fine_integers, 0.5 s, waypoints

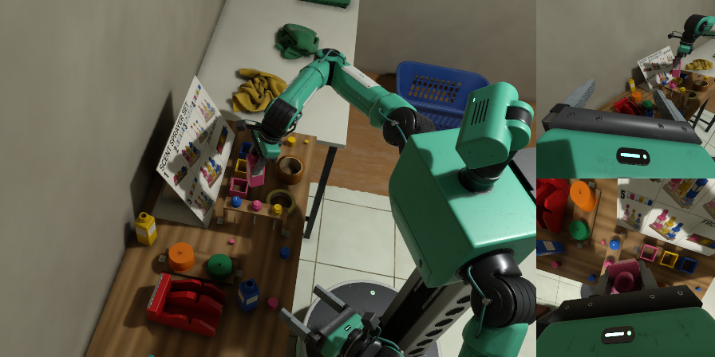R 464 -366 262, 30 1 -95, 6 -100 1, 45. L 497 153 444, 52 -85 -13, -82 -44 -38, 110. Camera 766 530 1426, -23 -57 -79, -96 25 9
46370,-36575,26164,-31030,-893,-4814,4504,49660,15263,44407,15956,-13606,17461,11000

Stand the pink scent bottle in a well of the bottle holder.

48080,-44720,19481,-31120,4628,-5608,3523,49670,15260,44407,15962,-13605,17460,11000
